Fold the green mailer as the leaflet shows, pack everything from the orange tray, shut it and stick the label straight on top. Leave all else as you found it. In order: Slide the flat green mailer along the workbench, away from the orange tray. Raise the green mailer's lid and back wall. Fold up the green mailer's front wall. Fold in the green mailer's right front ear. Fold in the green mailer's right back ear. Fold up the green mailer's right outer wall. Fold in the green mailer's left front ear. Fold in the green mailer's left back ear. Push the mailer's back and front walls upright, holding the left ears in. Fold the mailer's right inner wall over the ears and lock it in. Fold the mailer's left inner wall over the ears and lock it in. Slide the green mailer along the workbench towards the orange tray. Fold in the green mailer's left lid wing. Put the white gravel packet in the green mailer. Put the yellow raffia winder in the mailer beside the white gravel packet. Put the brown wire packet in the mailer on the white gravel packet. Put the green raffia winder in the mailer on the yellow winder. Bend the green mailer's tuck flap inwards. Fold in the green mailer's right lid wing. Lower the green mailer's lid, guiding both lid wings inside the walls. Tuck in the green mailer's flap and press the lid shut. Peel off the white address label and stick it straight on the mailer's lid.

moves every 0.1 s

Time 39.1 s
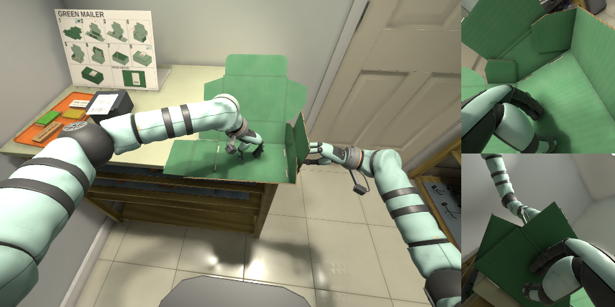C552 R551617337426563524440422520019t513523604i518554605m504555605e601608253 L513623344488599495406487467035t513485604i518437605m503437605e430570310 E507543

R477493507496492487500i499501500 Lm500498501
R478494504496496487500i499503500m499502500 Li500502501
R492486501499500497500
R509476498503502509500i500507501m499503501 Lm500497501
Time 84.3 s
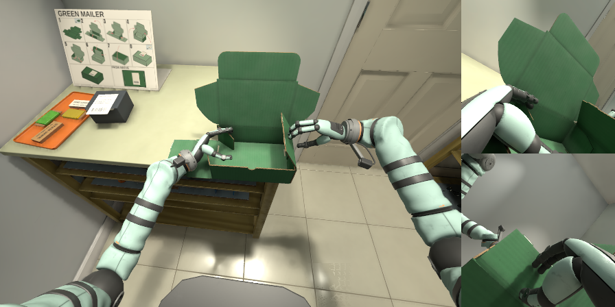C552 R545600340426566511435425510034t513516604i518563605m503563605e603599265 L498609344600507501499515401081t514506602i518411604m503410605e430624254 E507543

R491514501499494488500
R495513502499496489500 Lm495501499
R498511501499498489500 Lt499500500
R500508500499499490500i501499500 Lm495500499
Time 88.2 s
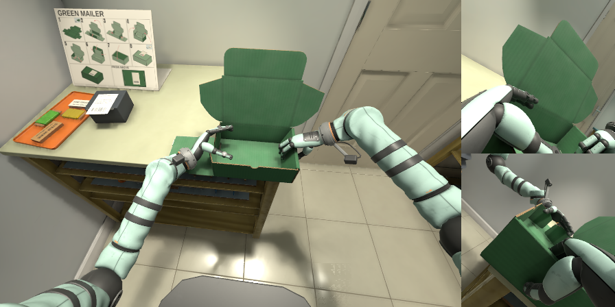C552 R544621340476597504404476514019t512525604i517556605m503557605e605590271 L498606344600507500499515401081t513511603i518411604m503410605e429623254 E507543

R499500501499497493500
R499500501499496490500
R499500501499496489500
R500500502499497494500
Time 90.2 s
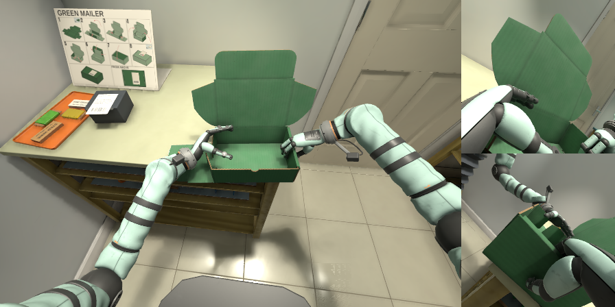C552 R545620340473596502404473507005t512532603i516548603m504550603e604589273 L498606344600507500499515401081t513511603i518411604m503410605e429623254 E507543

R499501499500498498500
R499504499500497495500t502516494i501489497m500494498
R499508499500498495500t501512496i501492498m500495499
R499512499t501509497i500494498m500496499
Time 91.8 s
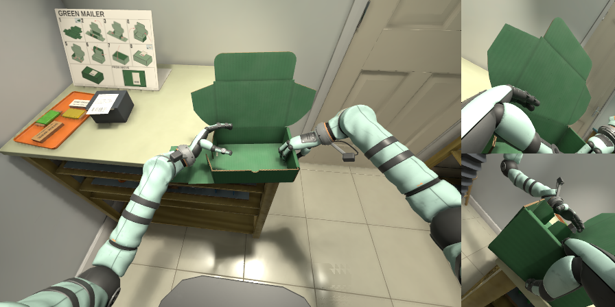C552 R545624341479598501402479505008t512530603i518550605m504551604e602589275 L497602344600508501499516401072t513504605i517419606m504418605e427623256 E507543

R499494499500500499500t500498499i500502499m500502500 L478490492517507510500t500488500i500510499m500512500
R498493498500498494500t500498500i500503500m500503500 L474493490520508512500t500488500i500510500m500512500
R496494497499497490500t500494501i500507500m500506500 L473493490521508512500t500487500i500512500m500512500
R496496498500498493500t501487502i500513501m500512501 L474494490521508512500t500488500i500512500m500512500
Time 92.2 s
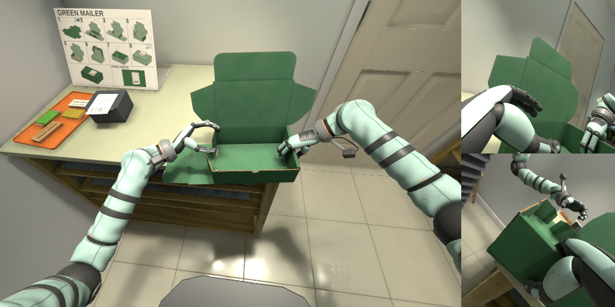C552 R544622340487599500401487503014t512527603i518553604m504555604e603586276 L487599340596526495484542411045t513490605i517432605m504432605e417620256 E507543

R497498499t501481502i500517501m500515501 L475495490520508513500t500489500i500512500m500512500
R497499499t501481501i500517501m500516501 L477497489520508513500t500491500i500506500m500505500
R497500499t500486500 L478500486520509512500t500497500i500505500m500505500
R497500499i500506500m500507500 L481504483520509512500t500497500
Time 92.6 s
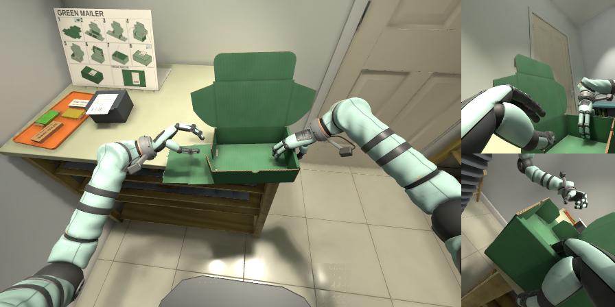C552 R543622340489599501401489502052t513508605i518572606m504572606e602586277 L476599335588546495463562430024t513479605i517443605m504442605e410616256 E507543

R497500499 L485507482520508513500t500498499i500504499
R496504499 L489511482520508513500t500499500i500501500e497500493
R495508499 L493516484520508512500t500499500
R496509499 L499520491520509512500
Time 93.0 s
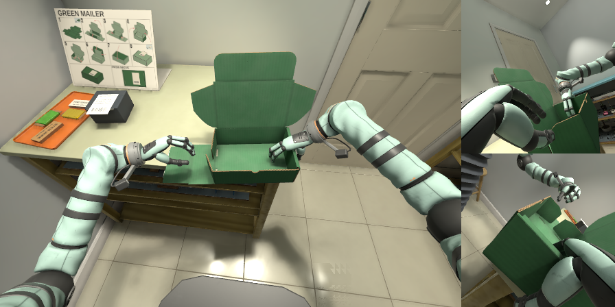C552 R541624340489599501401489502058t512504604i518574606m504575605e600587277 L470605328577563502444571457020t513478604i517445605m504445605e408617252 E507543

R499509499 L504523496520509513500
R501506499 L507523500517507511500
Rm499500501 L508522503513505509500
R501505499499500498500 L507518503507503505500
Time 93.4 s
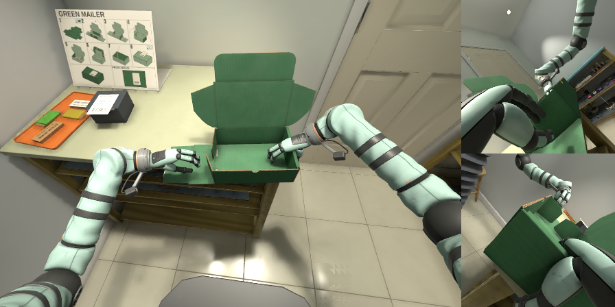C552 R541626341487599501401487502058t512504604i517575605m504575605e600588278 L472617329567573513429568483020t513477604i517445605m504445605e411618254 E507543

L505513501
L502507500
L501501500
hold
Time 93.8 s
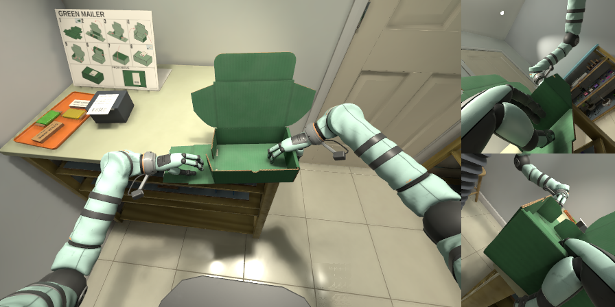C552 R541626341488599501401488502058t512504604i517575605m504575605e600588278 L474621329566574513427567485020t513477604i517445605m504445605e413619253 E507543

hold
hold
Rm499500502
Ri501499500
L500499501
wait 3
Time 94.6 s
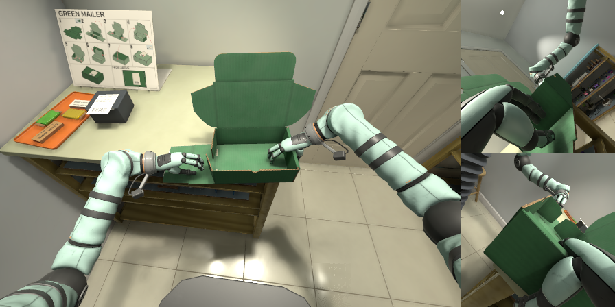C552 R541626341488599501401487502058t512504604i518574605m503575605e600588278 L474620329566574513427567485020t513477604i517445605m504445605e413619254 E507543

R500507500m499499502 L512498504501501501500
R500509500 L523498508501503501500
R501510500m499500502 L529499510500504500500
Ri500501500 L531499509500505500500
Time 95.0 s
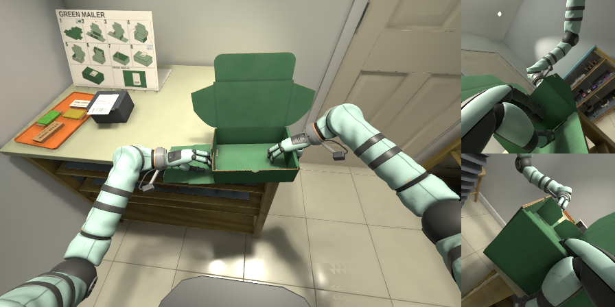C551 R540626341487599501401487502057t512504604i518574605m504574605e600588278 L482620333566574511427567488020t513477604i517445605m504445605e417619260 E507543

L531500500500506500500e518502513
L528500490500506500500i500499500e516504503
R501509499i499501500 L522499485500505500500
Rm499500503 L513498486500503500500
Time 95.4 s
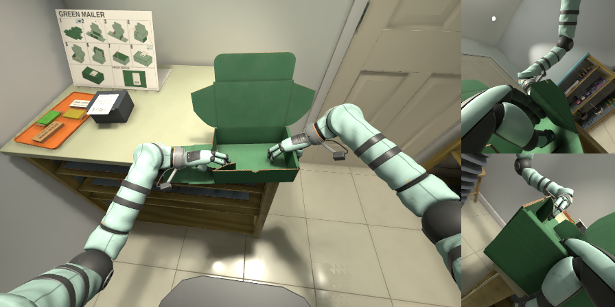C551 R540626341487599501401487502058t512504604i518574605m504575605e600588278 L494621329567574505426567494020t513477604i517445605m504445605e423620263 E507543

L494499502500498500500
L475499518500495500500i501498500
Rm499500503 L461497513500495499500
L455496497501494498500i501500500
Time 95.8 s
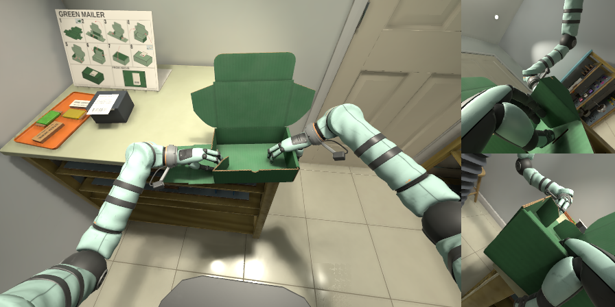C552 R540626341486599501401486502058t512504604i517575605m504574605e600588278 L485620332567574509427567491020t513477604i518444605m504445605e418618262 E507543

Rm499501503 L460497479502492496500i500501500e483506460
L466498466502489494500t500503500i500498500m500496500e492511444
L471499460503488493500t500507500i499493500m500492500
L475502459503488493500
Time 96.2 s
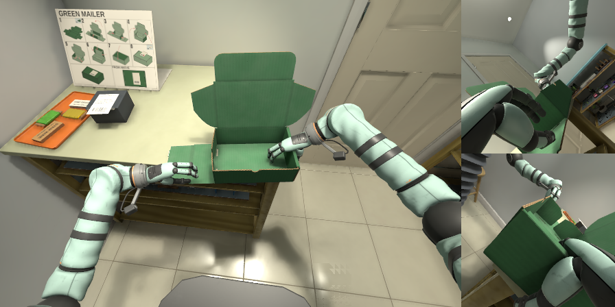C552 R541625341486599501401486502058t512504604i517575605m503574605e600588278 L469619320570568522434573482025t513480605i518442605m504441605e414622239 E507543

L482516467503488493500
L489533477502487493500i500498500
L496544487502487493500e527502464
L502546496503488493500e518500479
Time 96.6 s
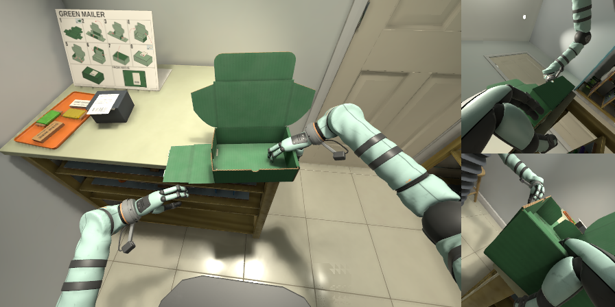C551 R540625341486599501401486502058t512504604i517575605m503575605e600588278 L463631309571559539447581474034t513484604i518437605m504437605e424623217 E507543

L508538510503488494500e515502496
Rm499501502 L514527523502488494500e514505510
L519513534501491496500e504506523
L520502538501494498500e495504530
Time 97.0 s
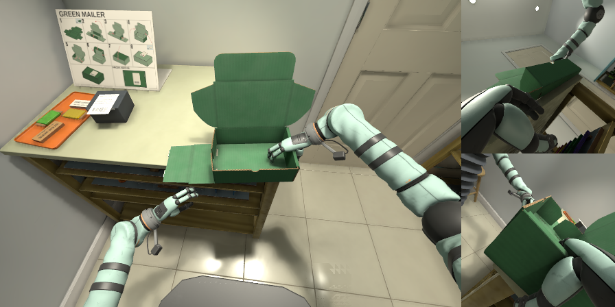C551 R541626341486599501401486502058t512504604i517575605m503575605e600588278 L468644316569551552459586470035t513484604i518437605m504437605e429625221 E507543

L512498525e494502521
Rm499501502 L504498509
hold
hold
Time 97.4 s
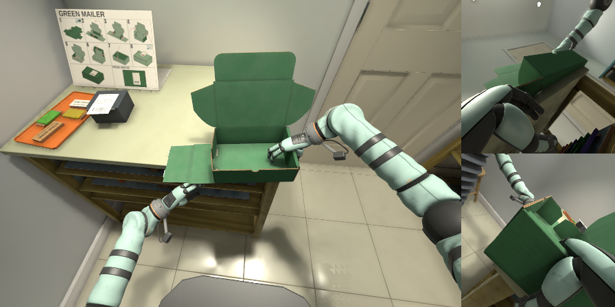C551 R541626341487599501401487502058t512504604i517575605m503575605e600588278 L472644325567550555461587469035t513484604i518437605m504437605e427625226 E507543

R500511500 L493487501499504501500
R500512500 L488474502499507501500
L492468502499510501500
Rm499502503 L497465503499513501500
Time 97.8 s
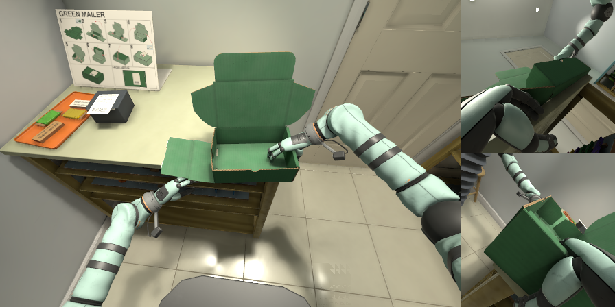C551 R540626342486599501401486502058t512504604i517575605m503575605e600588278 L469635325571552547457586472034t513484604i518437605m504438605e418623230 E507543

L501462504499513502500
L503460505499513502500
R501512499 L502458510499511501500m500498500
Ri501500500 L503457517499509501500
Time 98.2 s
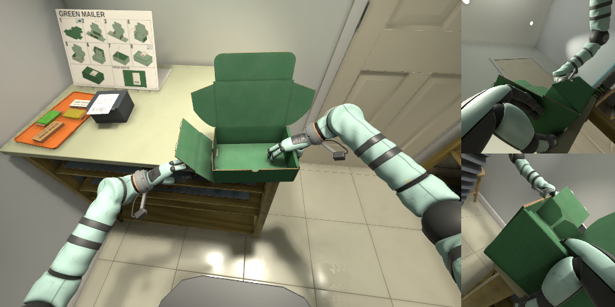C551 R541626341486599501401486502058t512504604i517575605m503575605e600588278 L470617327577554532450584479034t513484604i518437605m504438605e405617242 E507543

L509460521500509502500
L516465523500510502500
L523470523499509501500
Rm499502504 L527475521499509502500
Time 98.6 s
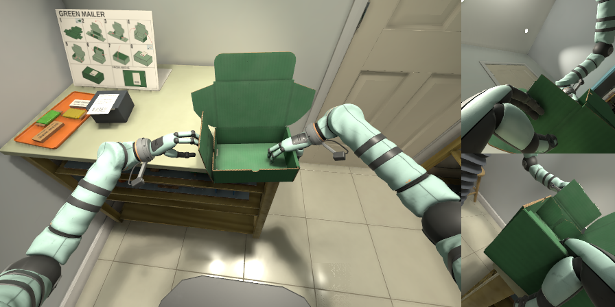C551 R541626341486599501401486502058t512504604i518575605m504574605e600588278 L477602336580557520445582486034t513484604i518438605m504436605e402610262 E507543

L526485514499510506500i500498500m500501500
L524496507499511510500
Ri499500500 L519505503499509511500i500497500e502483526
Rm499503503 L513512502499507511500e501486519
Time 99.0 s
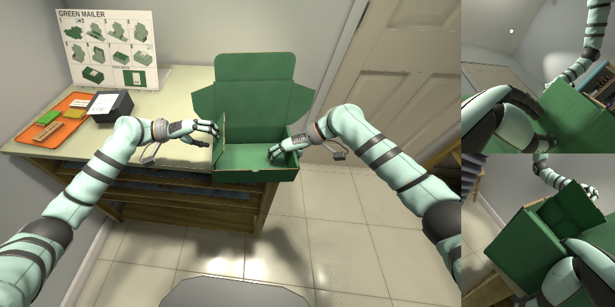C551 R541626341486599502401486502058t512504604i518575605m504574605e600588278 L486600340574567507434575494034t513484604i517437605m504437605e404603277 E507543

L509515502499505511500
L505514502499504512500i501500501
L501511501500502511500i500501500
L500510501500501510500i500502500
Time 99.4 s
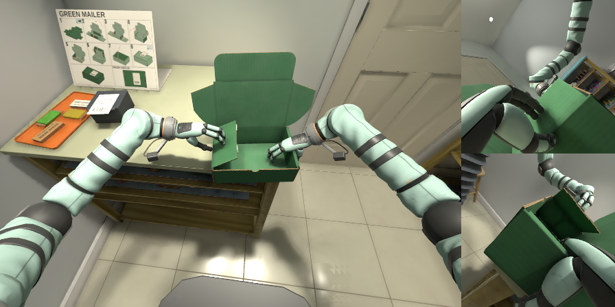C551 R541626341486599502401486502058t512504604i517575605m503574605e600589278 L488605340562578502422562498036t513484604i518435606m504435605e404598282 E507543

L500507501500500510500t500501500
Rm499503503 L500505501500500511500
Rm499503503 L501505501499500513500m500504500
L503506501499500514500
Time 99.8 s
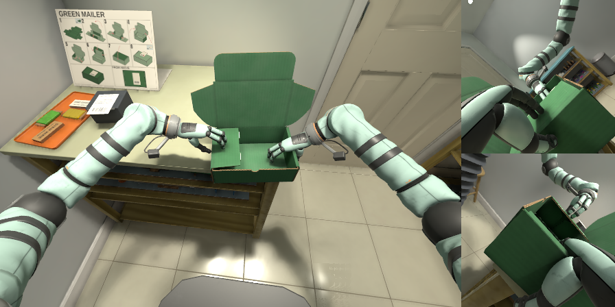C551 R540626341486599502401486502058t512504604i517575605m503575605e600588278 L488608340548588501412548498036t513484604i518436605m504435605e402593286 E507543

L507509501500500515500m500505500
R501511500 L510512501500500517500
R501502499 L509514500499500518500
R501493499t500504500i500497500m499499502 L506517500499500517500
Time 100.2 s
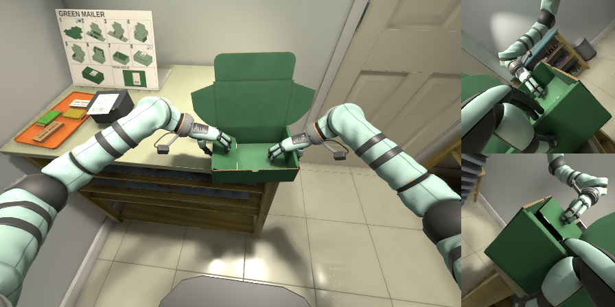C552 R541625341487599501401487502058t512504604i517575605m503575606e600588278 L490614340525597501403525498036t513486604i518437605m504438605e405586293 E507543

R502492500499500498500t500509500i500491500m500491499 L504517500500500516500m500502499
R504493500500500500500t500513500i500488500m501492498 L501513499500500514500t500499500i500503500
R505495499t500512500i500488500m501490498 L497506498500499508500i500505500m499500500
R505496499500501501500t500510500i500488500m500489499 L495500499500499501500m500499501
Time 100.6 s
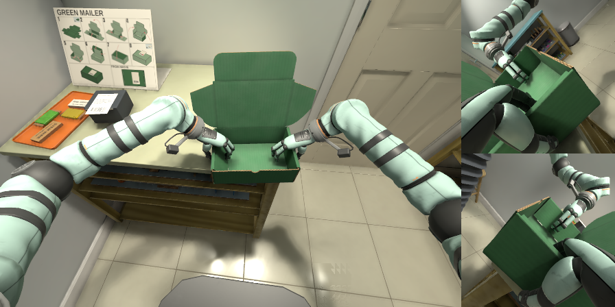C552 R542623340488599501401488502038t512515604i517564605m503567606e601586276 L490619340506600500400506497035t513486604i518438605m503439604e407582296 E507543

R505496500t500501500i500498500m500498500 L495499500500499497500t500495499m500501500
R505497500500501501500t501510498i500493499m500495499 L495501500500499496500t501483497i500509498m500505499
Rt500502500i500497500m500497500 L495502499500499496500t502473492i499516495m500509497
Rt500503500m500495500 L496501499501498495500t502473491i499518494m500509497
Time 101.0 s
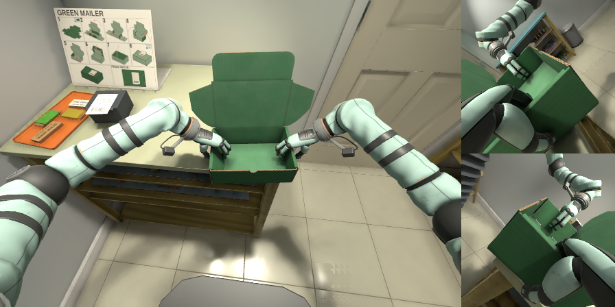C552 R544622341486599501401486503023t513523604i517556605m503561605e602586276 L488620340511599500401511496022t513477603i518443605m503442604e405584293 E507543

Rt500500501m500496500 L497501499501498494500t502477492i499518494m501510497
Rt501505499i500496499m500498499 L497500499500498494500i500519494m501510497
Rt501516496i500489497m500495499 L497500499500498493500
Rt500502500i500499500m500499500 L497500499501498493500m500510497
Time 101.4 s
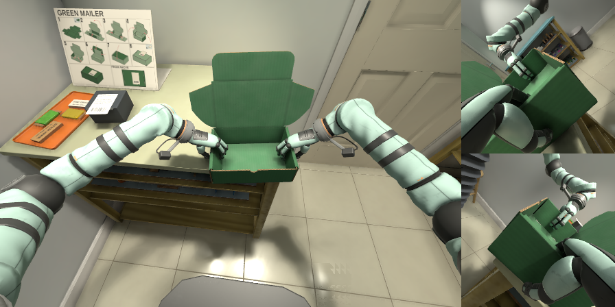C552 R544622341486599501401486503015t513527603i517552605m503556604e602586276 L487620340520598502402520493018t513475603i519444605m504443604e403587290 E507543

Rt500504499i500497499m500498500
Rt499491502i500505501m500501501 L499501499
Ri500505501
Rt500494501i500506501
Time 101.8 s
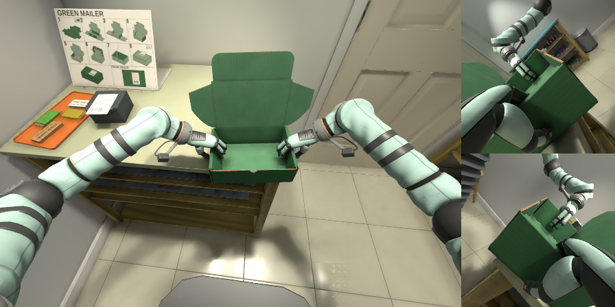C552 R544622341486599501401486503017t513525604i518555605m503556605e602586276 L487620340523597503403523492018t513474603i519444605m504443605e402588288 E507543

Ri500502500
hold
Ri500499500
Ri500499500 L500500500499501504500
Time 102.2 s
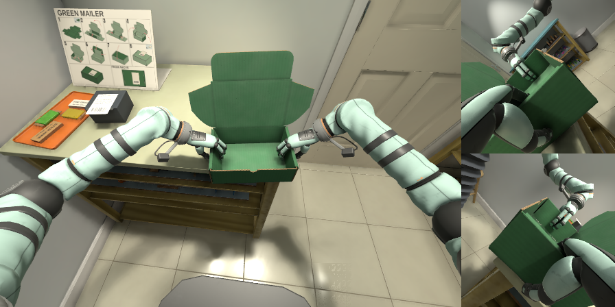C552 R544622341486599501401486503021t513523604i518557605m503556605e602586276 L487620340523597503403523492018t513474603i519444605m504443605e402588288 E507543

L501500500499503509500t504480493i498519493m500511496
L501501500500504511500
L501501500500504510500
L500500499499501501500
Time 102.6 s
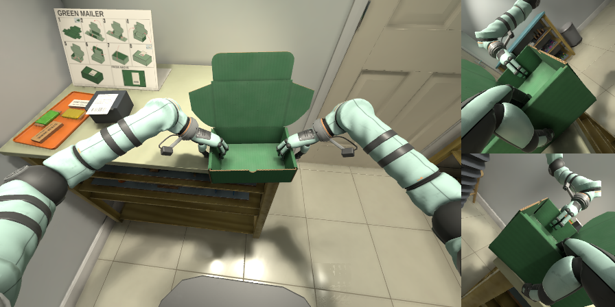C552 R544622341486599501401486503021t513523604i517556605m503556605e602586276 L487620341510600501401510497018t514476604i518446605m504445604e405583294 E507543

L499500499500497492500t503478492i499517493m500508497
L498500499501496488500
L497500498501496487500
L499500498500497491500
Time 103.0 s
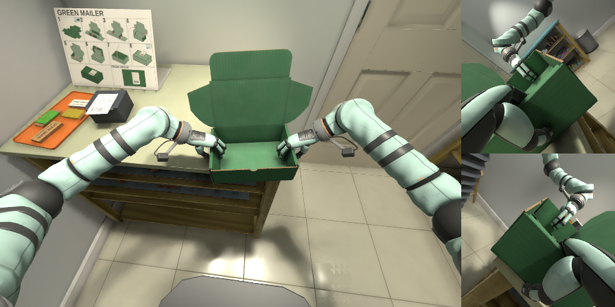C552 R544622341486599501401486503021t513523604i517556605m503556605e602586276 L487620340524597502403525492015t514474603i519447604m503446604e402588288 E507543

hold
L501499499t503479492i498519493m501511497
hold
hold
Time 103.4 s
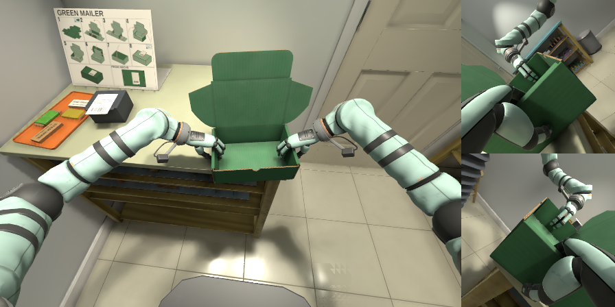C552 R544622341486599501401486503021t513523604i517556605m503556605e602586276 L487620340527596502404527491008t514471602i520451604m504449604e402589287 E507543

hold
Lt502479491i497516492m500509496
hold
Lt502479491i496516492m499507497
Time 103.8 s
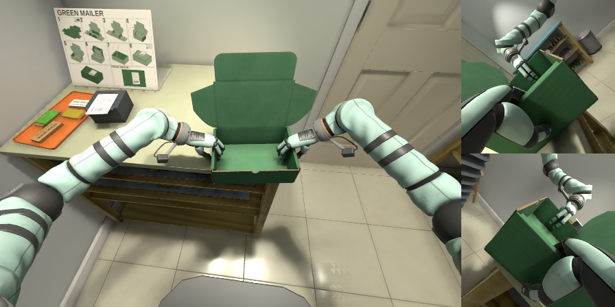C552 R544622341486599501401486503021t513523604i517556605m503556605e602586276 L487620340527596502404527491004t515470603i524454603m505451604e402589287 E507543

L500498498
hold
Li501515493m501508496
hold
